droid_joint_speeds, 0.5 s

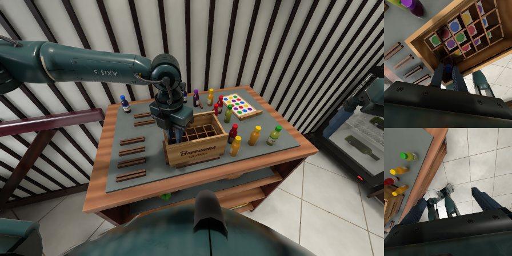R joints 135 77 -114 122 -71 103 -110, 336 -336 231, 0 0 -100, -43 -90 0, 110. L joints 104 31 -103 110 -80 81 -129, 404 86 124, 0 -1 -100, -43 -90 1, 23. Torso joints 387. Base. Head 5 45. Camera 111 7 467, 70 6 -71, 9 -100 0

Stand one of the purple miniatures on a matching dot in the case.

[0.00, 0.00, 0.00, 0.00, 0.00, 0.00, 0.00, 0.00, 0.04, -0.12, 0.00, -0.72, 0.13, 0.14, -0.19, 0.64, -0.001, 0.000, 0.000, 0.000, 0.00, 0.00]
